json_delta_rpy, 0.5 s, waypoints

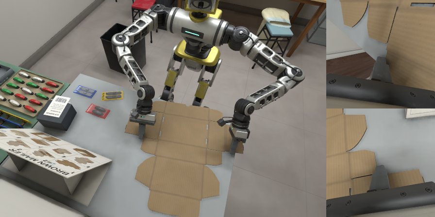R 637 -15 816, 58 16 -80, 26 -96 0, 0. L 521 384 817, 59 16 -79, -77 -21 -61, 0. Base. Camera 957 233 1630, -51 -23 -83, -44 90 2

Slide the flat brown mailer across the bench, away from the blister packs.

{"right": {"position": {"x": -43.9, "y": 49.3, "z": 0.0}, "rotation": {"roll": -0.1, "pitch": 0.4, "yaw": 8.6}}, "left": {"position": {"x": -100.6, "y": 27.1, "z": -1.2}, "rotation": {"roll": -0.2, "pitch": 0.4, "yaw": 8.4}}}
